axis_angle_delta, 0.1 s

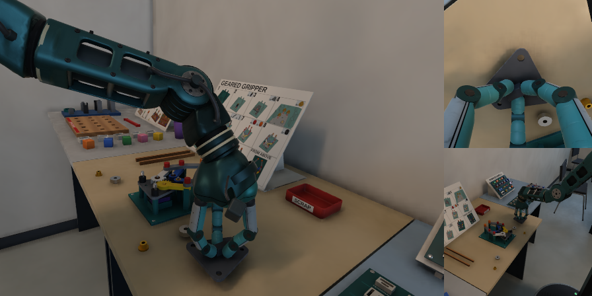R 473 -270 42, -1 1 -100, -32 95 1, 12, tips 0 -15 153, 11 7 152, -12 7 153. Base. Camera 203 -489 318, 73 61 -31, 66 -75 7

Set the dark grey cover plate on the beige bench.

position: 0.0 0.0 -1.9; rotation: -0.85 -0.52 -0.03 0.5; gripper: 0.0; thumb: 0.0 1.0 -0.4; index: -0.8 -0.5 -0.4; middle: 1.0 -1.0 -0.6
base: 0.0 0.0 0.0
